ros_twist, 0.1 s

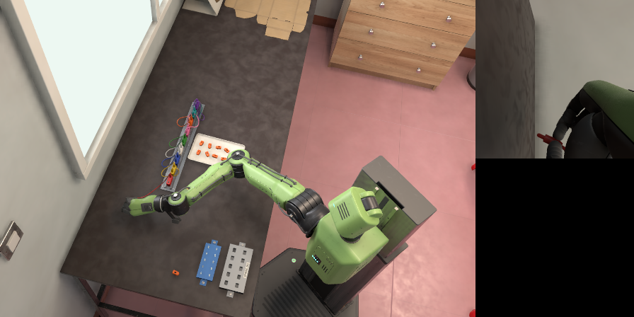R 510 -631 51, 13 -81 -57, 96 -3 27, 0, tips 19 38 106, 19 56 107, 7 45 62, -10 43 55. Base. Camera 754 191 1669, -37 -39 -84, -80 60 7

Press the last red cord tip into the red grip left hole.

twist: {linear: {x: -0.131, y: -0.014, z: 0.037}, angular: {x: -0.11, y: 0.32, z: -0.58}}
gripper: {position: 0.000}
thumb: {thumb_x: 0.000, thumb_y: 0.000, thumb_z: 0.000}
index: {index_x: 0.000, index_y: 0.000, index_z: 0.000}
middle: {middle_x: 0.000, middle_y: 0.000, middle_z: 0.000}
ring: {ring_x: 0.000, ring_y: 0.000, ring_z: 0.000}
cmd_vel: {linear: {x: 0.000, y: 0.000}, angular: {z: 0.00}}
